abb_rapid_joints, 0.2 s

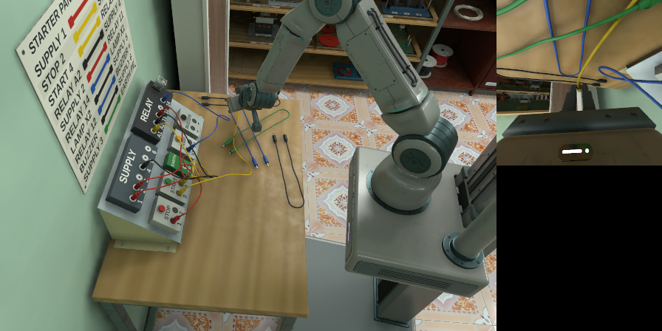R joints 25 43 4 120 44 -33 -20, 556 -281 857, 45 -55 -71, 78 63 0, 10. Torso joints 536. Base. Camera 366 653 1692, 9 -63 -77, -98 -20 6
MoveAbsJ [24.9,43.0,3.8,119.8,44.0,-32.6,-19.9], vmax, fine, tool0;
g_MoveTo 10.2;
Set_torso [535.6];
Set_base [0.0,0.0,0.0];

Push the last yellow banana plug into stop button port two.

MoveAbsJ [22.3,34.0,0.1,123.3,48.8,-21.9,-27.5], vmax, fine, tool0;
g_MoveTo 0.0;
